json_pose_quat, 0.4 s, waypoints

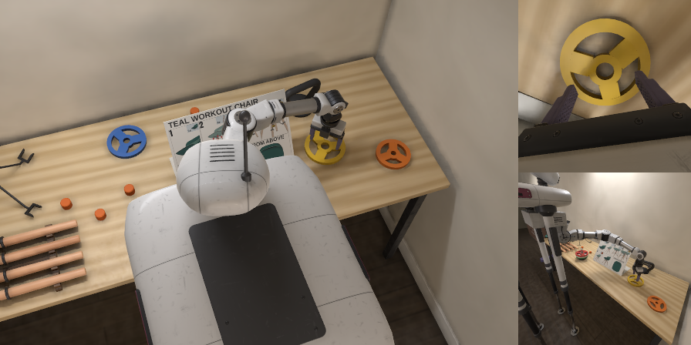R 628 -507 774, 1 -1 -100, -70 -71 -1, 90. Base. Camera -388 144 2395, 50 -20 -84, -33 -94 2
{"arm": {"position": [0.628, -0.507, 0.774], "rotation": [0.000, -0.926, 0.378, -0.007], "gripper": 0.090}, "base": [0.000, 0.000, 0.000]}

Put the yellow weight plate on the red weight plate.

{"arm": {"position": [0.627, -0.509, 0.736], "rotation": [0.000, -0.926, 0.378, -0.008]}}
